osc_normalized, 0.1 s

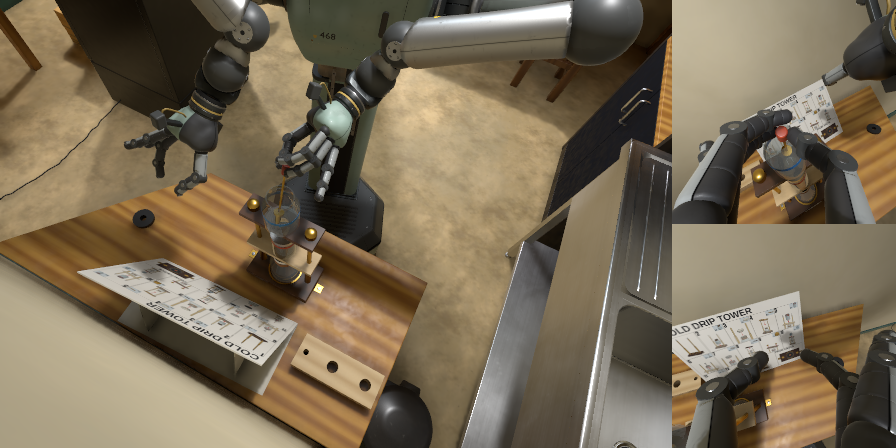R 526 -298 401, 60 -41 -69, -54 -84 3, 36, tips 0 -27 145, 23 99 132, 0 26 146, -23 103 129. L 488 -80 453, 73 -58 -35, -68 -67 -32, 9, tips 0 12 144, 23 -1 142, 0 -14 148, -23 -88 141. Base. Camera 900 13 1039, -46 2 -89, -13 99 9

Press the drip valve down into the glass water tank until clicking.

[0.000, 0.000, 0.000, 0.000, 0.000, 0.000, 0.42, 0.000, 0.000, 0.000, 0.000, 0.000, 0.000, 0.000, 0.000, 0.000, 0.000, 0.000, 0.000, 0.020, -0.003, 0.021, 0.002, 0.081, 0.000, 1.00, 0.000, 0.000, 0.000, 0.000, 0.000, 0.000, 0.000, 0.000, 0.000, 0.000, -0.008, -0.003, 0.000, 0.000, 0.000]
